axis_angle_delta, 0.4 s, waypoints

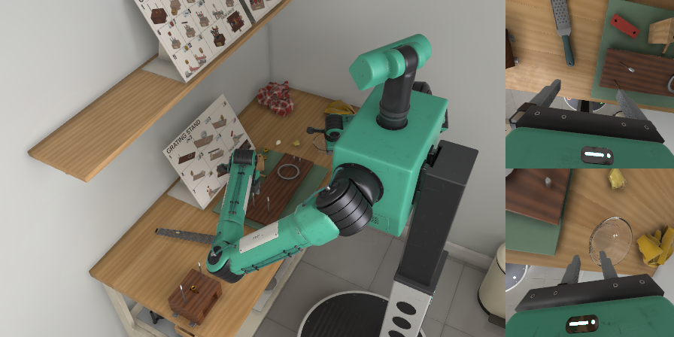R 403 -461 78, 20 -33 -92, 48 -79 39, 38. L 498 47 183, 0 0 -100, 0 -100 0, 110. Base. Camera -179 1010 1483, 40 -60 -69, -86 -51 -6

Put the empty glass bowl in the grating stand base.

right position: 1.1 -1.6 -4.6; rotation: -1.00 0.09 0.01 0.6
left position: 0.0 0.0 0.0
base: 0.0 0.0 0.0
